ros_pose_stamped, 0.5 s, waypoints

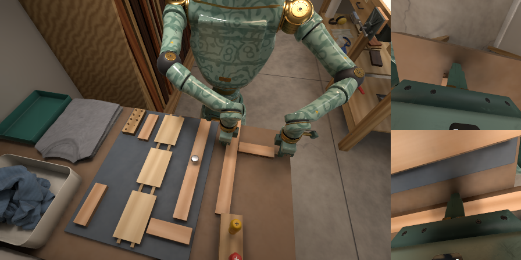R 471 56 817, 0 -3 -100, -100 1 0, 0. L 474 296 818, 1 3 -100, 100 0 1, 0. Base. Camera 966 70 1569, -57 -17 -80, -24 97 -3
right_pose: {position: {x: 0.4709, y: 0.0556, z: 0.8166}, orientation: {x: 0.703, y: -0.711, z: 0.009, w: 0.008}}
right_gripper: {position: 0.0000}
left_pose: {position: {x: 0.4739, y: 0.2956, z: 0.8184}, orientation: {x: -0.705, y: -0.709, z: -0.017, w: 0.007}}
left_gripper: {position: 0.0000}
base: {forward: 0.0000, left: 0.0000, turn_left: 0.000}

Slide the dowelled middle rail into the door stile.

right_pose: {position: {x: 0.4687, y: 0.0698, z: 0.8171}, orientation: {x: 0.703, y: -0.711, z: 0.000, w: 0.001}}
right_gripper: {position: 0.0002}
left_pose: {position: {x: 0.4733, y: 0.2720, z: 0.8190}, orientation: {x: -0.707, y: -0.707, z: -0.003, w: -0.006}}
base: {forward: -0.0001, left: 0.0001, turn_left: 0.001}
